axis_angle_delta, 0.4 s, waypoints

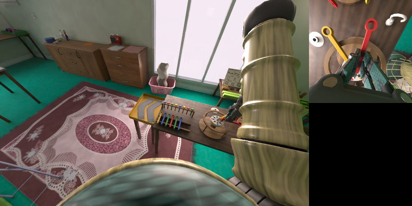R 532 -676 173, 0 -1 -100, -88 47 -1, 11. Base. Head -8 46. Camera 131 -12 871, 69 -9 -72, -14 -99 0

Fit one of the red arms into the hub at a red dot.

position: 0.1 0.1 -0.3; rotation: 0.29 -0.68 0.68 0.4; gripper: 0.0
base: 0.0 0.0 0.0
head: 0.1 0.0
